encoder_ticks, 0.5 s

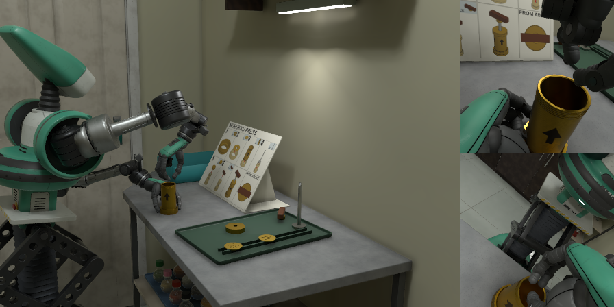R joints 121 29 -118 87 -37 96 55, 419 -108 982, 1 0 -100, -99 12 0, 12, tips 16 39 119, 23 64 123, 6 67 122, -10 41 62, -21 40 56. L joints 26 27 -47 119 34 -52 61, 414 -90 864, -15 -71 -68, -98 21 0, 40, tips 15 -8 125, 15 -83 126, 6 -44 73, -10 -40 65, -22 -39 59. Torso joints 236. Base. Camera -368 -1594 1424, 56 80 -21, 82 -57 0
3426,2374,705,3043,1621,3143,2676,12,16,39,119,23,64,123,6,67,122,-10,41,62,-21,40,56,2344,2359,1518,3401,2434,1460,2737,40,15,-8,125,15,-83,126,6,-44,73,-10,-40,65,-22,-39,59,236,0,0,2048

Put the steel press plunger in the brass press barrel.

3418,2347,687,2893,1389,3355,2179,29,15,25,124,23,69,125,6,69,125,-10,40,64,-21,39,57,2343,2359,1517,3398,2435,1463,2736,23,16,-34,121,17,-58,121,6,-44,67,-10,-40,60,-20,-40,55,237,0,0,2048
